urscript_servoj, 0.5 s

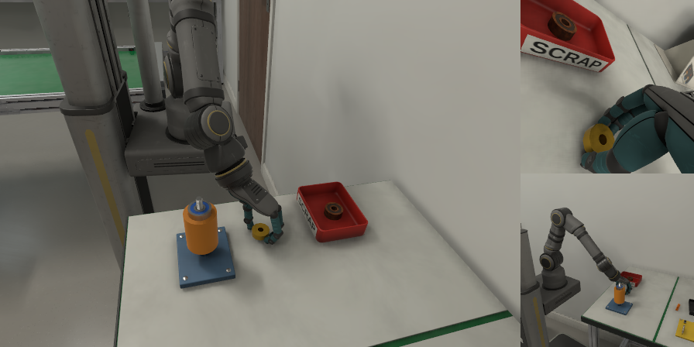R joints 77 15 -4 124 65 27 -97, 195 -388 14, 0 0 -100, 75 -66 0, 31, tips 13 16 105, 18 61 106, 3 58 106. Torso joints 451. Camera 116 -794 467, 14 78 -61, 99 -14 4
servoj([1.3524, 0.2590, -0.0784, 2.1566, 1.1383, 0.4650, -1.6875])
rq_move(157)
set_thumb([0.013, 0.016, 0.105])
set_index([0.018, 0.061, 0.106])
set_middle([0.003, 0.058, 0.106])
set_torso([0.451])

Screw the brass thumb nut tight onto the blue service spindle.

servoj([1.3401, 0.2264, -0.1020, 2.1336, 1.0446, 0.5243, -1.6214])
rq_move(213)
set_thumb([0.013, 0.030, 0.102])
set_index([0.017, 0.051, 0.104])
set_middle([0.003, 0.057, 0.104])
